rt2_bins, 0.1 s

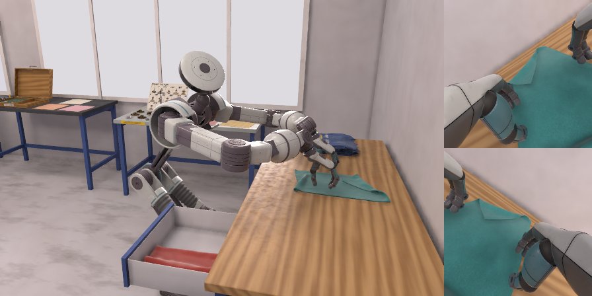R 812 19 853, 1 0 -100, 99 13 1, 52, tips 21 21 153, 30 94 154, 6 95 154. L 784 249 852, 0 0 -100, -99 -12 0, 52, tips 21 -22 153, 30 -94 154, 6 -94 154. Base. Camera 1033 -1717 1587, -38 87 -31, 92 40 0

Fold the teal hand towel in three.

0 128 128 128 128 128 128 141 128 128 128 128 128 128 128 128 128 128 128 128 128 128 128 144 128 128 128 128 128 128 128 128 128 128 128 128
